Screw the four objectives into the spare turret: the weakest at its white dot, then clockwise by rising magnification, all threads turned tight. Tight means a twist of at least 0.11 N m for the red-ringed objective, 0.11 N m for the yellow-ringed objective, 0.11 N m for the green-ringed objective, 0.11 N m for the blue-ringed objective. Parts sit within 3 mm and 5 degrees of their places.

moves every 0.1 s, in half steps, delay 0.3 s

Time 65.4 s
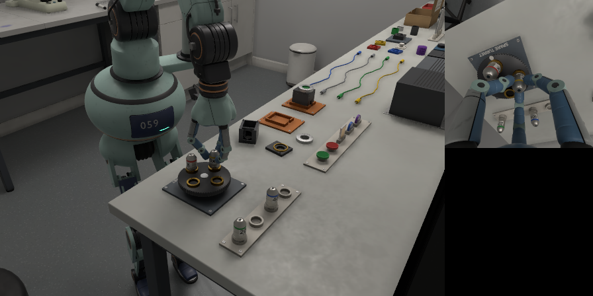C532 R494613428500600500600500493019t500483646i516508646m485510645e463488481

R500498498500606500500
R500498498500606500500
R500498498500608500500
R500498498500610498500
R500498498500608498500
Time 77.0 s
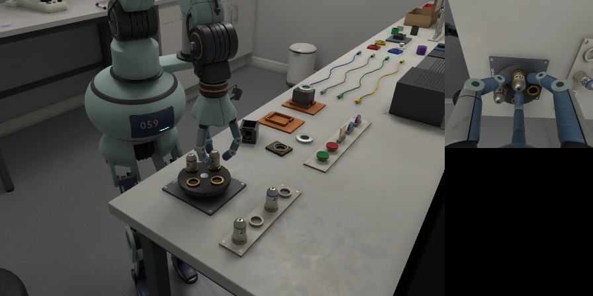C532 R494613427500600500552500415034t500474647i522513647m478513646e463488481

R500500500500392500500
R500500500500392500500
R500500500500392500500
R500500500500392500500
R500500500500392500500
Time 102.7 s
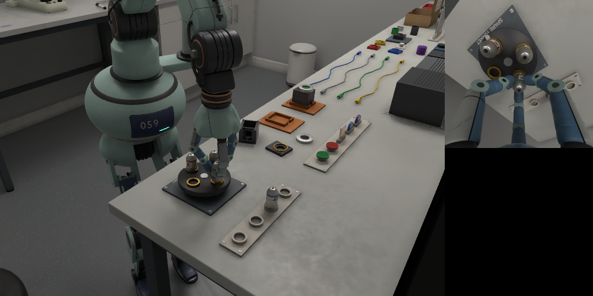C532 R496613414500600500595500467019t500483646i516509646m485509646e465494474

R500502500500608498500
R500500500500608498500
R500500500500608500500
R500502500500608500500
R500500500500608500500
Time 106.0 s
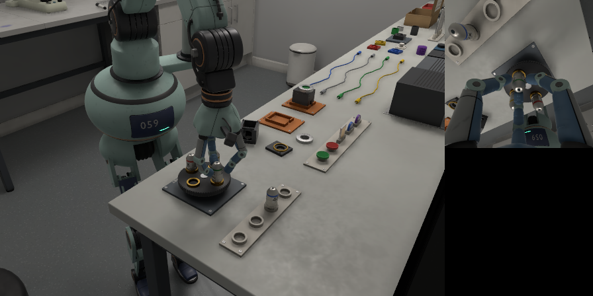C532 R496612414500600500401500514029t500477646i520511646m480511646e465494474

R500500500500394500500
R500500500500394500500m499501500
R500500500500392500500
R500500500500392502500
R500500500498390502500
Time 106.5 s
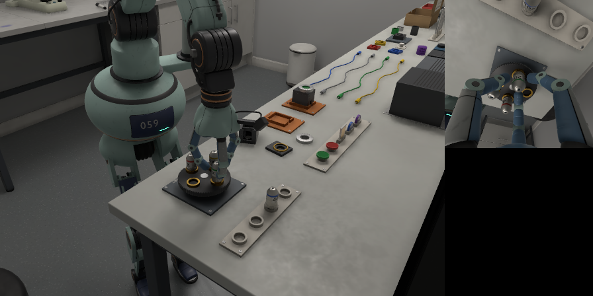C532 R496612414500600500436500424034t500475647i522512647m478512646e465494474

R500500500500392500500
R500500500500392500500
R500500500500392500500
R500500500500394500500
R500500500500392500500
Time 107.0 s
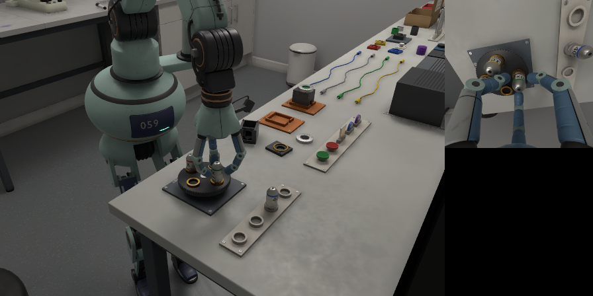C532 R495612414500600500530500405034t500475647i522512647m478513646e465494475

R500500500500392502500
R500500500500392502500
R502500500500392500500
R500500500500392500500
R500500500500394500500
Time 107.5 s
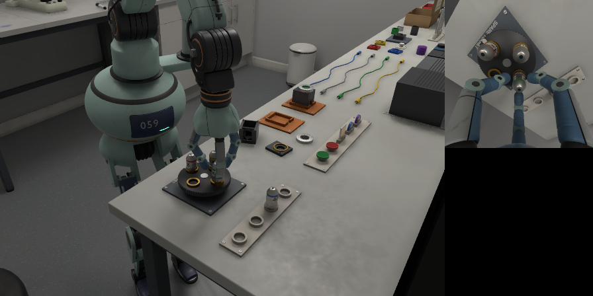C532 R495612414500600500597500474034t500475647i522512647m478513646e465494474

R500500500500394500500
R500500500500392500500
R500500500500394500500
R500500500498394500500
R500500500498392500500
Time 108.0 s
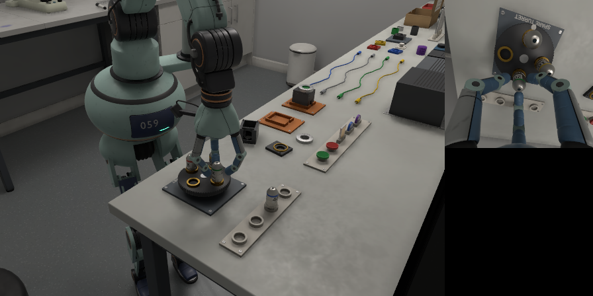C532 R496612414500600500573500568034t500475647i521512647m478513646e465494474

R500500500500398500500
R500500500500436500500
hold
hold
R500500500500500500500
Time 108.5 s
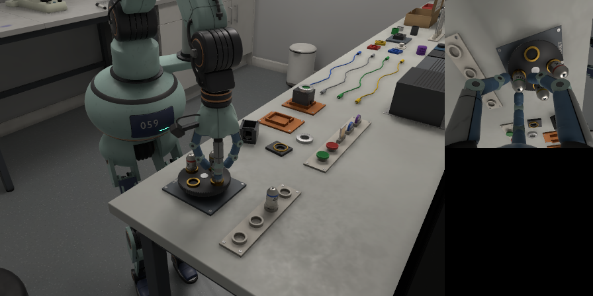C532 R496612414500600500484500599034t500475647i522512647m478513646e465494474

hold
Rt500506500i496498500m504498500
R500500500500502500500
R500500500500506500500t500506500i495498500
R500500500500508500500t500504500i495498500m504498500
R500500500500512500500m504498500
R500500500500524500500t500501500
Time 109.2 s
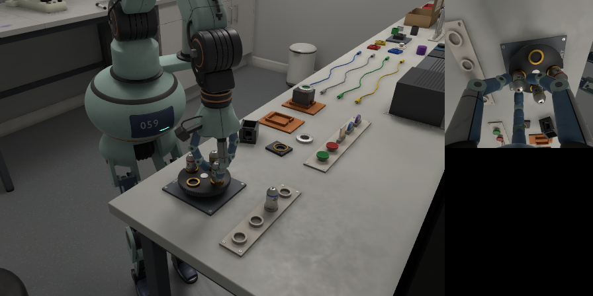C532 R496612414500600500475500597028t500479647i519511647m480512646e465494474

R500500500500540500500t500504498i496497498m503498499
R500500500500568500500t500508496i491495495m506496496
R500500500500594500500t500507497
R500500500500604500500i492497496
R500498500500606500500t500507497i491496496m506494497
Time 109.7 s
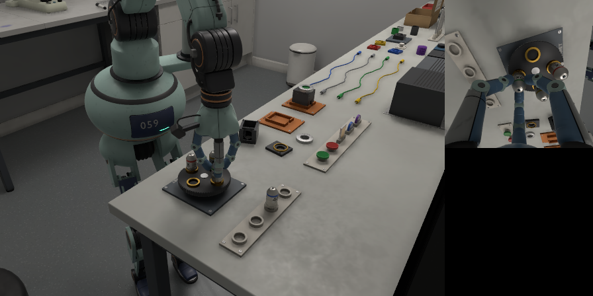C532 R496612414500600500494500600022t500482647i517509647m483510647e465494474

R502498500500608500500t500509496i488495494m509493495
R502498500500610500500i487494494m510492495
R502498500500608498500
R502498500500606498500
R500498498500608500500i488495494m509493495
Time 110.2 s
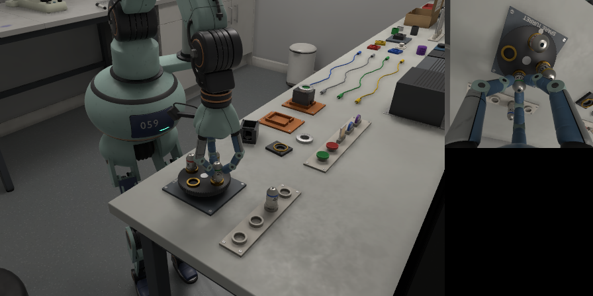C532 R495612414500600500577500564020t500483646i516509646m484510646e465494474

R500498498500610500500
R500498498500608498500
R500498498500608498500i489496494m508494495
R500498498500608500500t500508496
R500498498500608500500m508494496
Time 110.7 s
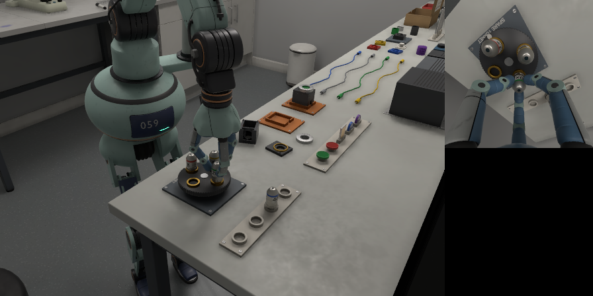C532 R496612415500600500595500469019t500483646i516508646m484510646e465494474

R500498498500608500500t500509496i488495494m508493495
R500498498500608498500t500510496i486495494m510492495
R500498498500610498500t500511495i485494493m511492494
R498498498500608500500i486494493
R498498498500608500500
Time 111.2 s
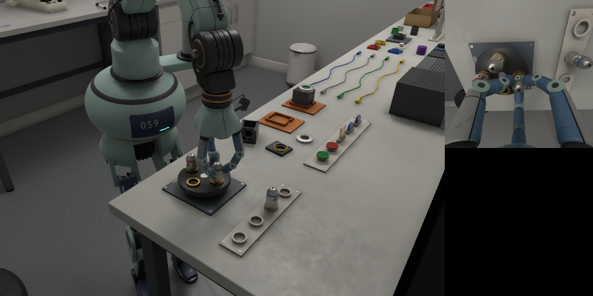C532 R496613415500600500525500403019t500483646i516509646m484510646e465494474

R498498498500608500500t500510495i487495493m510493494
R498498500500606500500
R498498500500608500500
R498498500500610500500
R498498500500608500500
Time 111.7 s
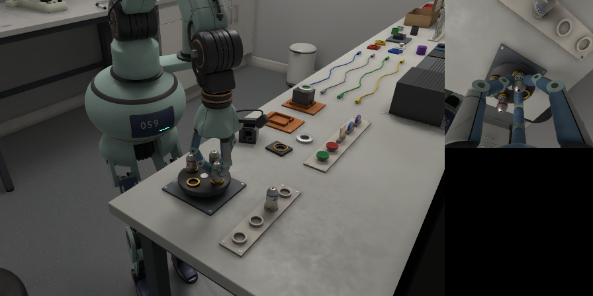C532 R496613414500600500431500427019t500483646i515509646m484509646e465494474

R498498500500608500500t500511495i486494493m512492494
R498496500500608500500
R498496502500608500500
R500498502500602500500
R500498502500564500500
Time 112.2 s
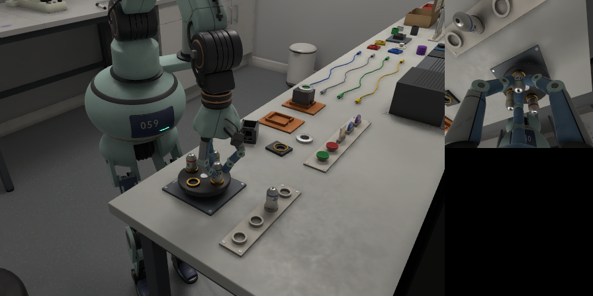C532 R496613414500600500402500519019t500483646i515509646m483509646e465494474

hold
hold
hold
R500496500500498500500t500505498i493497497m506496497
R500496500500492500500t500501500i499500500m501500500
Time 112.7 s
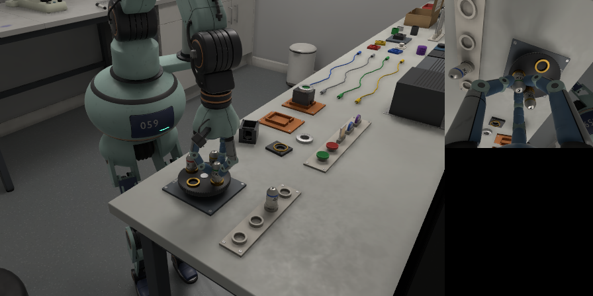C532 R495613414500600500436500577019t500483646i515509646m484509646e465494474

R500498502500474500500t500498500i502501500m498501500
R500498502500452500500t500496500i504502500m497502500
R500498500500426502500t500493500i506503500m495503500
R500500500500404502500t500494500
R500502500500396500500m498502500
R500500500500394500500t500499500
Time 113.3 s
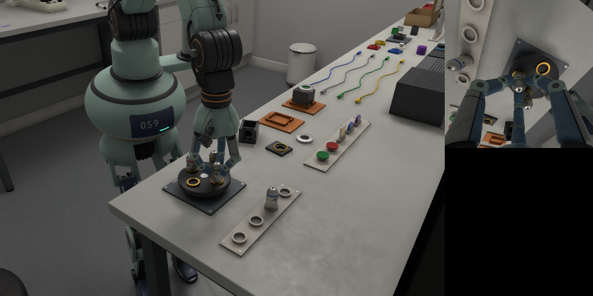C532 R496612414500600500423500563024t500480647i517510646m482510646e465494474

R500500500500394500500
R500500500500392500500
R500500500500392500500
R500500500500394500500
R500500500500392500500
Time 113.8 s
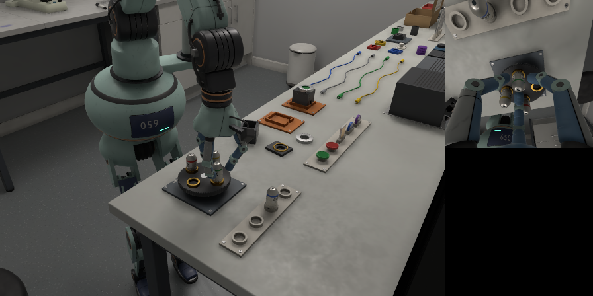C532 R496612414500600500403500474034t500475647i522513647m478513646e465494474

R500500500500392500500
R500500500500392500500
R500500500500392500500
R500500500500394502500
R500500498500394502500
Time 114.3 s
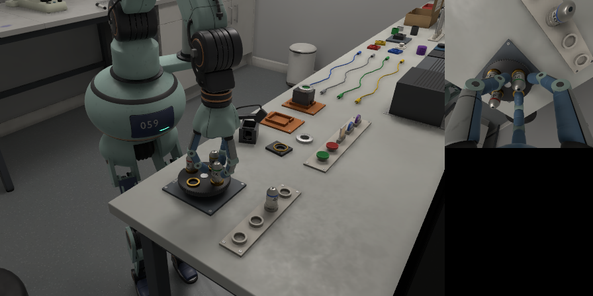C532 R496612414500600500471500404034t500475647i522513647m478513646e465494474

R500500500500394500500
R500500500500392500500
R500500500500392500500
R500500500500392500500
R500500500500392500500
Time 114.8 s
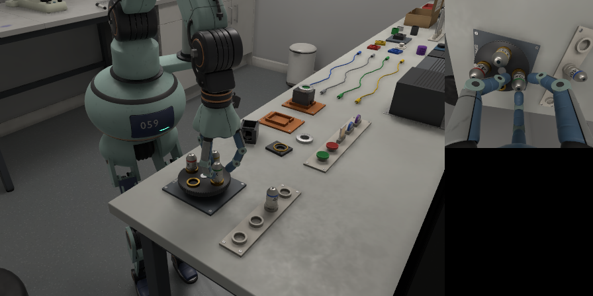C532 R496612414500600500565500424034t500475647i522513647m478513646e465494474

R500500500500394502500
R500500500500392502500
R500500500500392500500
R500500500500392500500
R500500500500392500500
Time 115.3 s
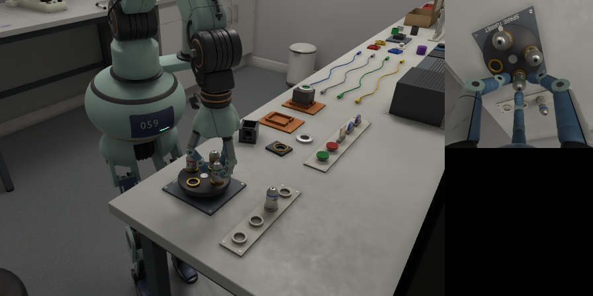C532 R495612414500600500599500514034t500475647i522513647m478513646e465494474

R500500500500394500500
R500500500498392500500
R500500500498394500500
R500500500500402500500
R500500500500438500500
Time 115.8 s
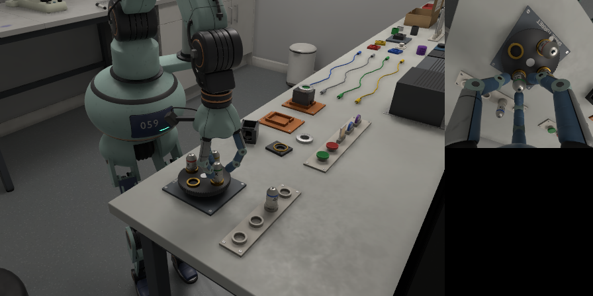C532 R496612414500600501541499591034t500475647i521513647m478513646e465494474

hold
R500500500500496500500
hold
R500500500
Rt500505500i496497500m503498501
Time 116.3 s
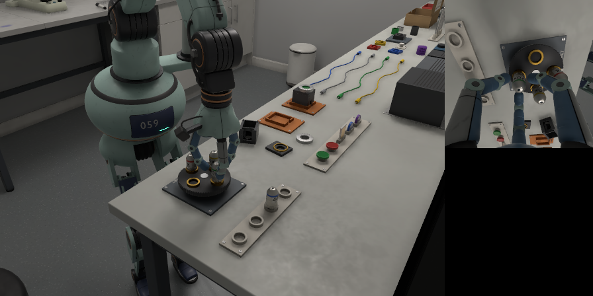C532 R495612414500600500475500597034t500475647i522513647m478513646e465494474

R500500500500502500500
R500500500500506500500t500505500i496497500m503498500
R500500500500508500500t500505500i495497500m505497500
R500500500500512500500t500503499i497498499m504498499
R500500500500524500500t500507497i492495496m509495496
R500500500500540500500t500510495i486493493m514492493
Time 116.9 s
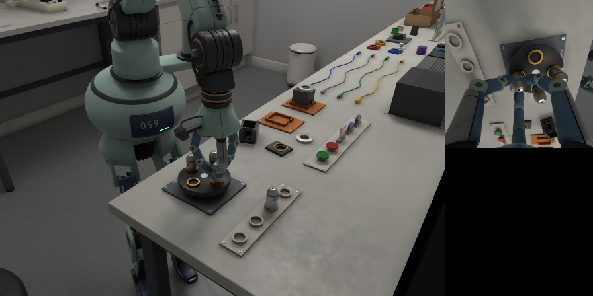C532 R495612414500600500478500597025t500480647i518510647m481511647e465494474

R500500500500568500500t500511495i486493492m514491492
R500498500500594500500i485493492
R500498500500606500500
R500498500500606500500i486494493m513490493
R500498500500608498500
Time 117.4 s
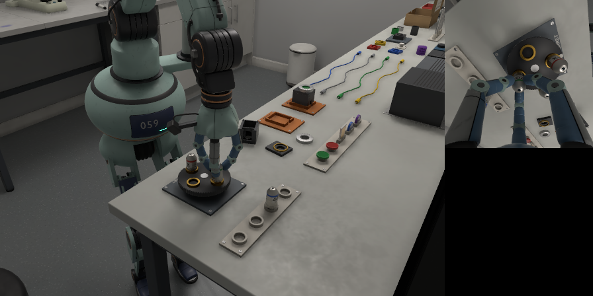C532 R495613414500600500519500598019t500483646i516508646m484510646e465494474

R500498500500608498500
R500498500500608500500
R502498498500608500500
R502498498500608500500
R500498498500606500500i485495493m511491493
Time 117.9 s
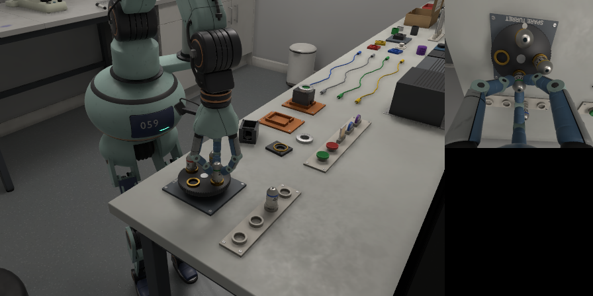C532 R495613415500600500593500537019t500483646i516508646m484510646e465494474

R500498498500608498500
R500498498500606498500
R500498498500606500500t500509496i486496494
R500498498500608500500i486496493
R500498498500608498500m510491494
